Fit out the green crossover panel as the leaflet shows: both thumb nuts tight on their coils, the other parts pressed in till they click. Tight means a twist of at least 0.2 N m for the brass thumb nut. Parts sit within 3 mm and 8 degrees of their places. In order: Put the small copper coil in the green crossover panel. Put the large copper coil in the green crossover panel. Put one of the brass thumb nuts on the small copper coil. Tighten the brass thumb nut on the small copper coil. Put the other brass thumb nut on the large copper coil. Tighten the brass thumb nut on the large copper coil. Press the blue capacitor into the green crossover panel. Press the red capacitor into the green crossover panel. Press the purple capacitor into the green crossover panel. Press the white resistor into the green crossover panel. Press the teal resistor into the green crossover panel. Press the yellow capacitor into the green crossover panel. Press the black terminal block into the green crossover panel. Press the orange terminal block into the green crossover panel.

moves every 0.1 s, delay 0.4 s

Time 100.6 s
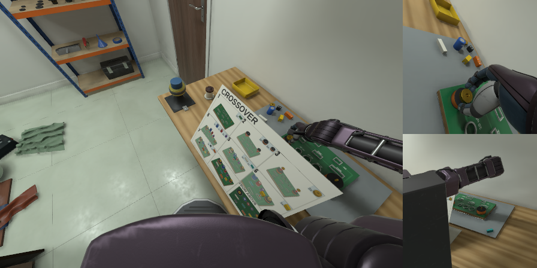C558 R599629324500600500531500595031t512518604i519561606m506561605r492533555l482533549e618555247

Rt500504500i500494500m500495500
Rt500504500m500495500
Rt500504500i500494500m500495500
Rt500504500i500494500m500494500
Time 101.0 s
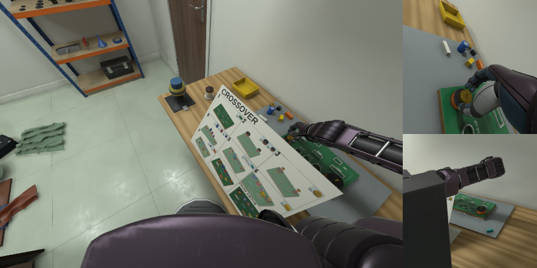C558 R599629324500600500530500595030t512518604i519561606m506560605r492533555l482533549e618555247

R499499499t500502499i500498499m500498499
Rt501515496i499492497m499493497r500501499l500500499
Rt503526490i498487495m499488494r500500498l500500498
Rt504531487i498483494m499485493r500500497
R499500499500513500500t503529487l500500498
R498501498500531500500t503529488i498482494m499484493r500500498l501500498e496501517
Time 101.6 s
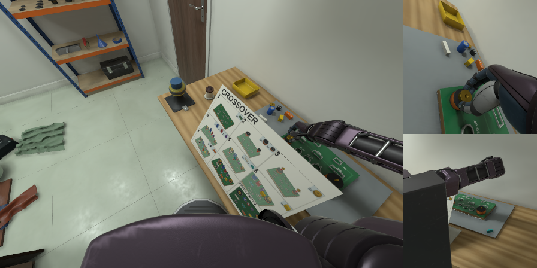C558 R599629324500600500530500595020t513523604i520555605m505555605r492534555l482533550e618555246

R497501498500545500500r500500498
R497501499499549500500r500500498l501500498
R498501499499550500500t508528488m499483492r500500498l500500498
R497502499499550500500t512527488r500500498e483491549
R498501498499538499500
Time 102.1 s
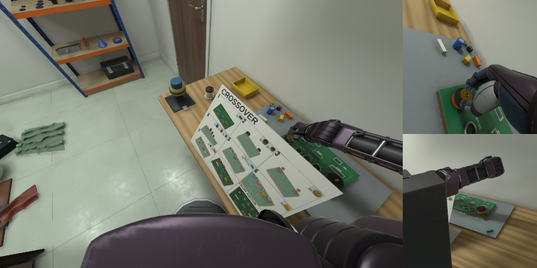C558 R599629324499600500552500585017t510525604i522554605m505555605r492533552l482533547e617555252

R499500498499520499500t518526488i494485493m501482491r500501498l500501498
Rt519525489i494483492m502484492
Rt520524489i493481492
Ri494479491m501489495r499501499l500501499
